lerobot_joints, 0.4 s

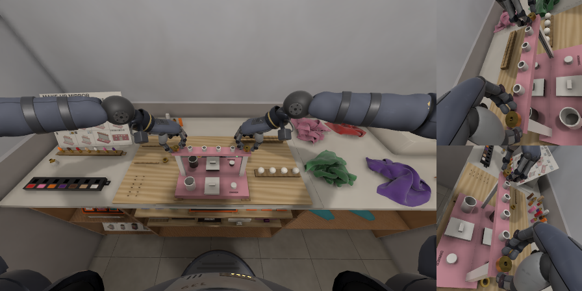R joints 108 48 -113 110 108 -40 -16, 492 -109 1044, 0 0 -100, 35 94 0, 27, tips 15 26 124, 24 68 125, 6 68 125, -10 40 62, -22 40 56. L joints 117 55 -124 116 99 -36 0, 491 161 1044, 0 1 -100, -57 82 0, 28, tips 15 -26 124, 24 -68 125, 6 -68 125, -10 -41 66, -21 -39 60. Torso joints 745. Base. Head 0 48. Camera 129 -1 1455, 67 0 -74, 0 -100 0
{"right_j1.pos": 107.5, "right_j2.pos": 48.4, "right_j3.pos": -113.4, "right_j4.pos": 110.2, "right_j5.pos": 107.6, "right_j6.pos": -40.5, "right_j7.pos": -16.2, "right_grip.pos": 28, "right_thumb_x.pos": 15.0, "right_thumb_y.pos": 25.7, "right_thumb_z.pos": 124.3, "right_index_x.pos": 23.8, "right_index_y.pos": 67.9, "right_index_z.pos": 125.3, "right_middle_x.pos": 6.4, "right_middle_y.pos": 68.0, "right_middle_z.pos": 125.1, "right_ring_x.pos": -10.1, "right_ring_y.pos": 40.2, "right_ring_z.pos": 62.1, "right_little_x.pos": -22.0, "right_little_y.pos": 39.6, "right_little_z.pos": 55.7, "left_j1.pos": 116.8, "left_j2.pos": 55.1, "left_j3.pos": -124.4, "left_j4.pos": 115.7, "left_j5.pos": 98.8, "left_j6.pos": -36.2, "left_j7.pos": -0.4, "left_grip.pos": 29, "left_thumb_x.pos": 15.0, "left_thumb_y.pos": -25.5, "left_thumb_z.pos": 124.4, "left_index_x.pos": 23.8, "left_index_y.pos": -68.0, "left_index_z.pos": 125.5, "left_middle_x.pos": 6.3, "left_middle_y.pos": -68.4, "left_middle_z.pos": 125.4, "left_ring_x.pos": -10.0, "left_ring_y.pos": -40.6, "left_ring_z.pos": 65.8, "left_little_x.pos": -21.1, "left_little_y.pos": -39.1, "left_little_z.pos": 59.6, "t1.pos": 745.2, "forward.pos": 0.0, "left.pos": 0.0, "turn_left.pos": 0.0, "pan.pos": 0.1, "tilt.pos": 48.0}

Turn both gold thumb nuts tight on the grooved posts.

{"right_j1.pos": 92.5, "right_j2.pos": 44.2, "right_j3.pos": -94.7, "right_j4.pos": 96.2, "right_j5.pos": 122.2, "right_j6.pos": -64.3, "right_j7.pos": -57.8, "right_grip.pos": 29, "right_thumb_x.pos": 15.0, "right_thumb_y.pos": 26.1, "right_thumb_z.pos": 124.3, "right_index_x.pos": 23.8, "right_index_y.pos": 68.0, "right_index_z.pos": 125.3, "right_middle_x.pos": 6.3, "right_middle_y.pos": 67.6, "right_middle_z.pos": 125.1, "right_ring_x.pos": -10.1, "right_ring_y.pos": 40.2, "right_ring_z.pos": 64.8, "right_little_x.pos": -20.9, "right_little_y.pos": 39.5, "right_little_z.pos": 59.0, "left_j1.pos": 110.9, "left_j2.pos": 54.7, "left_j3.pos": -115.8, "left_j4.pos": 125.0, "left_j5.pos": 63.2, "left_j6.pos": -52.9, "left_j7.pos": 58.5, "left_grip.pos": 29, "left_thumb_x.pos": 15.2, "left_thumb_y.pos": -25.4, "left_thumb_z.pos": 124.5, "left_index_x.pos": 23.8, "left_index_y.pos": -68.0, "left_index_z.pos": 125.5, "left_middle_x.pos": 6.3, "left_middle_y.pos": -68.1, "left_middle_z.pos": 125.3, "left_ring_x.pos": -10.0, "left_ring_y.pos": -40.6, "left_ring_z.pos": 65.8, "left_little_x.pos": -21.6, "left_little_y.pos": -39.4, "left_little_z.pos": 59.6, "t1.pos": 744.9, "forward.pos": 0.0, "left.pos": 0.0, "turn_left.pos": 0.0, "pan.pos": 0.1, "tilt.pos": 48.0}
